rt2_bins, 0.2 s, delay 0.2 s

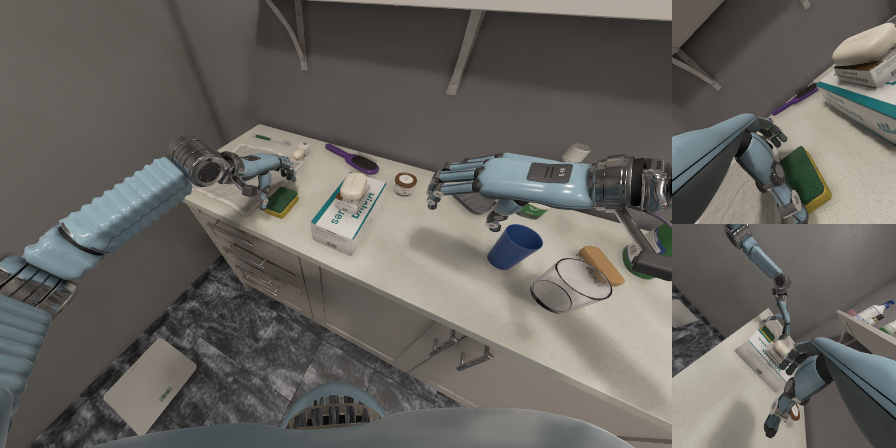R 389 -255 1062, 25 -10 -96, 57 82 6, 92, tips 16 35 127, 25 143 128, 6 143 128, -11 143 123, -28 147 106. L 609 130 946, 0 0 -100, -88 48 0, 108, tips 16 -23 127, 25 -155 127, 7 -155 128, -11 -156 122, -27 -153 105. Camera 121 -5 1357, 65 -4 -76, -6 -100 0

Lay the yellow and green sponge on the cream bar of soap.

0 128 128 128 128 128 128 38 128 128 128 128 128 128 128 128 128 128 128 128 128 128 128 129 128 117 128 128 128 35 128 123 129 128 134 128 128 134 128 128 134 128 128 130 128
